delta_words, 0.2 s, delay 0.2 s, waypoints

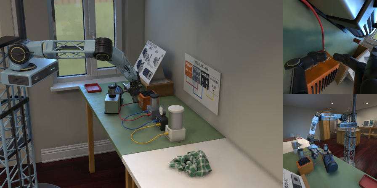R -62 1122 2890, -6 75 66, -34 -63 69, 15, tips 0 -20 158, 30 122 159, 0 18 160, -30 124 157. Base. Camera 1218, 0 36 93, 100 0 0

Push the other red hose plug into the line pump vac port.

R left 50 up 100 near 20 tipnear 7 cw 2 tipright 9 close 1t500500500i500502497m500500500r500500500 B500500500
